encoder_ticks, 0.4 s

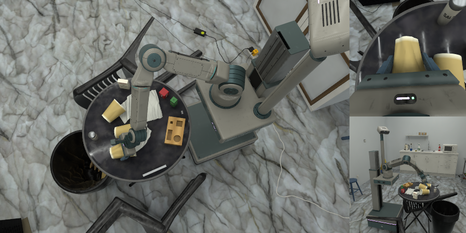R joints 29 64 51 107 67 -42 94, 659 66 744, 52 -2 -86, -4 -100 1, 79. Torso joints 462. Base. Camera 498 395 2058, -12 -29 -95, -93 36 1
2382,2774,2632,3266,2805,1570,3122,79,462,0,0,2048

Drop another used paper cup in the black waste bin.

2381,2754,2640,3227,2846,1588,3069,76,462,0,0,2048
